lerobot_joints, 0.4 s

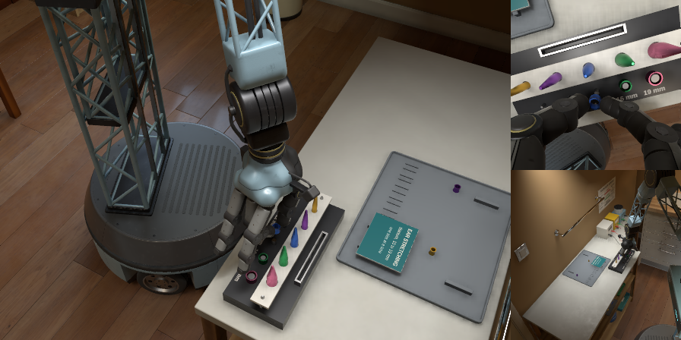R joints 64 56 3 108 0 10 69, 382 -558 90, 10 -8 -99, -66 -75 -1, 11, tips 0 -20 175, 30 105 171, 0 15 177, -30 107 171. Torso joints 666. Base. Camera 406 -1126 881, -7 66 -75, 100 10 0
{"j1.pos": 64.0, "j2.pos": 55.5, "j3.pos": 3.5, "j4.pos": 107.6, "j5.pos": 0.3, "j6.pos": 10.3, "j7.pos": 68.8, "grip.pos": 7, "thumb_x.pos": 0.0, "thumb_y.pos": -19.8, "thumb_z.pos": 175.3, "index_x.pos": 30.3, "index_y.pos": 105.1, "index_z.pos": 170.8, "middle_x.pos": 0.0, "middle_y.pos": 14.7, "middle_z.pos": 177.2, "ring_x.pos": -30.3, "ring_y.pos": 107.2, "ring_z.pos": 170.7, "t1.pos": 665.7, "forward.pos": 0.0, "left.pos": 0.0, "turn_left.pos": 0.0}

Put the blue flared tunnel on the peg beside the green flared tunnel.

{"j1.pos": 63.7, "j2.pos": 57.3, "j3.pos": 3.1, "j4.pos": 107.0, "j5.pos": 0.5, "j6.pos": 8.9, "j7.pos": 68.6, "grip.pos": 0, "thumb_x.pos": 0.0, "thumb_y.pos": -17.6, "thumb_z.pos": 174.5, "index_x.pos": 30.3, "index_y.pos": 105.1, "index_z.pos": 170.7, "middle_x.pos": 0.0, "middle_y.pos": 11.3, "middle_z.pos": 176.1, "ring_x.pos": -30.3, "ring_y.pos": 112.9, "ring_z.pos": 166.1, "t1.pos": 665.8, "forward.pos": 0.2, "left.pos": 0.0, "turn_left.pos": 0.0}
